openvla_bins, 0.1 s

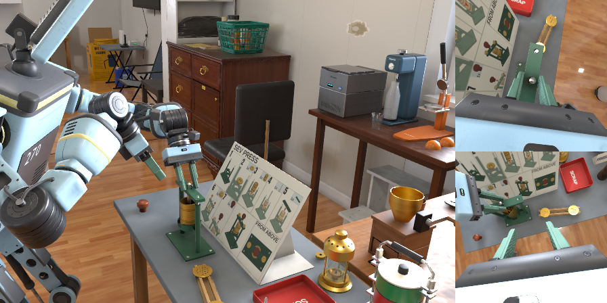R -186 49 1133, 46 73 50, 41 33 -85, 60. L -115 103 1305, 24 96 -17, -88 14 -45, 30. Base. Camera 765, 2 -93 -35

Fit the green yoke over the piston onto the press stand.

128 128 128 128 128 128 139 128 130 129 128 128 128 0 128 128 128
